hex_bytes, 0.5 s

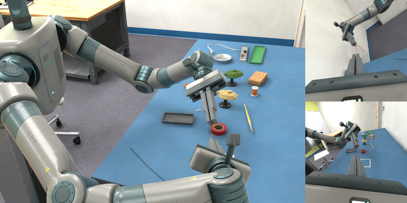R 134 556 689, 6 31 95, 92 36 -17, 1. L 150 559 810, 1 31 -95, -82 54 17, 3. Base. Camera 787, -3 51 86, 100 5 0

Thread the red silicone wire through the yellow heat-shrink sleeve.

80387079F7EA81D80DF668217B98C780F7FD812F64800800800
